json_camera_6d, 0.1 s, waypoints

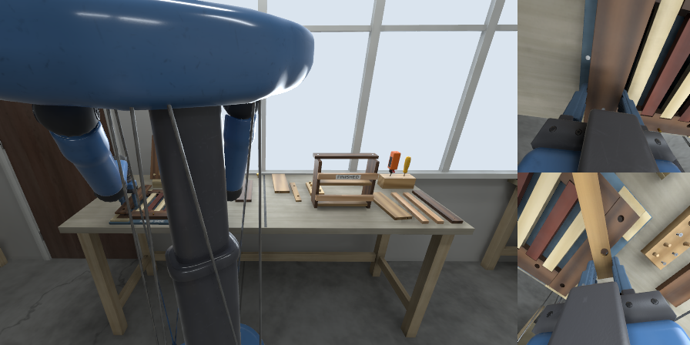R -323 85 1243, -13 87 47, 62 -30 73, 31. L -652 157 1190, 0 91 42, 100 0 -1, 56. Base. Camera 648, 0 -92 -38
{"right": {"position": [-0.323, 0.085, 1.243], "rotation": [-0.774, -0.387, 0.501, 0.619, -0.296, 0.727], "gripper": 0.031}, "left": {"position": [-0.652, 0.157, 1.190], "rotation": [0.008, -0.421, 0.907, 1.000, 0.002, -0.009], "gripper": 0.056}, "base": [0.000, 0.000, 0.000]}

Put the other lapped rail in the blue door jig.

{"right": {"position": [-0.351, 0.077, 1.290], "rotation": [-0.884, -0.327, 0.335, 0.442, -0.344, 0.829], "gripper": 0.000}, "left": {"position": [-0.652, 0.156, 1.190], "rotation": [0.008, -0.421, 0.907, 1.000, 0.004, -0.008], "gripper": 0.046}, "base": [0.001, 0.000, 0.000]}
